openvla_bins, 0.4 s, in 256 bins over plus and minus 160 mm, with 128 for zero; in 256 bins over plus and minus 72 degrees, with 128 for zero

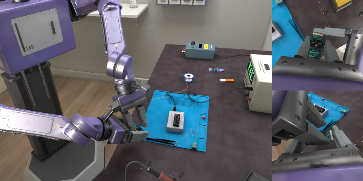R -1 126 764, 73 9 68, 59 42 -69, 80. L 5 119 751, 27 94 22, -81 35 -48, 42. Camera 615, -4 -84 -55

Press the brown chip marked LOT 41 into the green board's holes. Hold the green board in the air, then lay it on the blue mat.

130 127 133 128 130 130 190 126 119 124 128 128 128 113
